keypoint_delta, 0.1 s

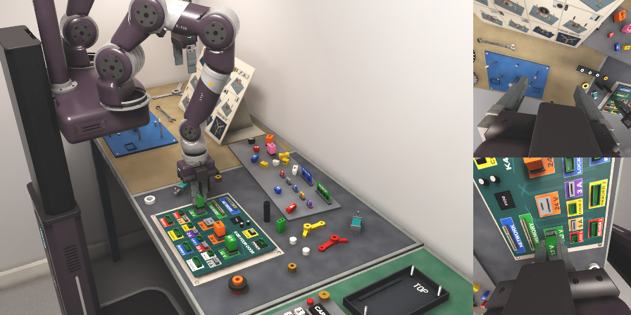R -132 790 1208, 0 100 0, -89 0 -45, 20. L -194 558 1689, 0 100 0, 51 0 -86, 94. Base. Camera 846, -1 48 88, 100 3 0

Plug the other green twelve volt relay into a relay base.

R500505499482500492518500510 L500500500 B500500500
